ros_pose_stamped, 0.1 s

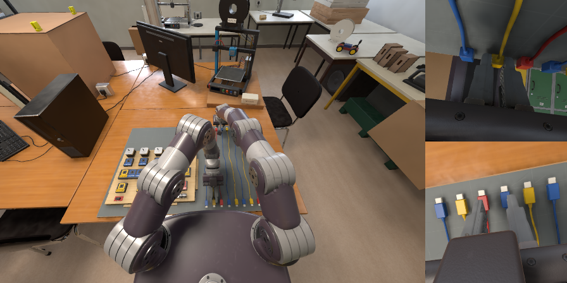R 693 -75 73, 45 0 -89, 0 -100 0, 28. L 240 -16 34, -76 -1 -65, 0 -100 2, 14. Base. Camera 19 -3 760, 62 -2 -79, -3 -100 0
right_pose: {position: {x: 0.6934, y: -0.0745, z: 0.0727}, orientation: {x: 0.973, y: 0.000, z: 0.233, w: 0.000}}
right_gripper: {position: 0.0279}
left_pose: {position: {x: 0.2399, y: -0.0162, z: 0.0343}, orientation: {x: 0.910, y: -0.004, z: -0.415, w: 0.008}}
left_gripper: {position: 0.0137}
base: {forward: 0.0000, left: 0.0000, turn_left: 0.000}

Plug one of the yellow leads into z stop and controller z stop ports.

right_pose: {position: {x: 0.6932, y: -0.0744, z: 0.0729}, orientation: {x: 0.973, y: 0.000, z: 0.233, w: 0.001}}
left_pose: {position: {x: 0.2473, y: -0.0145, z: 0.0512}, orientation: {x: 0.921, y: -0.016, z: -0.388, w: 0.022}}
left_gripper: {position: 0.0000}
